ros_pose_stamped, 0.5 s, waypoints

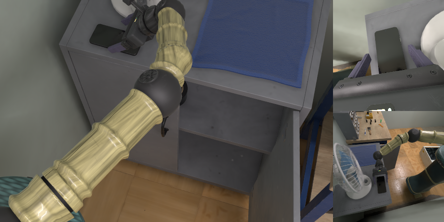R 709 60 932, 3 71 -70, 100 -3 1, 94. Camera 13 -318 1968, 43 15 -89, 30 -95 -2
pose: {position: {x: 0.7091, y: 0.0601, z: 0.9325}, orientation: {x: -0.661, y: -0.644, z: -0.278, w: 0.266}}
gripper: {position: 0.0940}

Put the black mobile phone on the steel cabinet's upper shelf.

pose: {position: {x: 0.7099, y: 0.0681, z: 0.9285}, orientation: {x: -0.661, y: -0.643, z: -0.279, w: 0.266}}
